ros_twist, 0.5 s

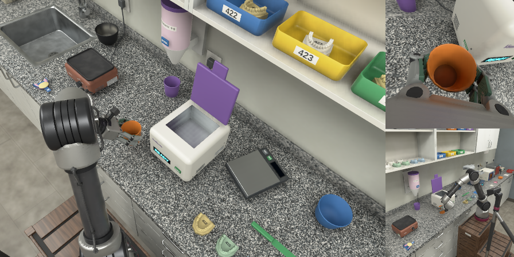R 629 243 84, 70 -29 -65, -38 -92 1, 73. Camera 216 -355 1073, 49 36 -80, 68 -73 9

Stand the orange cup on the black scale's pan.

twist: {linear: {x: -0.081, y: -0.105, z: 0.152}, angular: {x: 0.00, y: 0.00, z: -0.11}}
gripper: {position: 0.068}
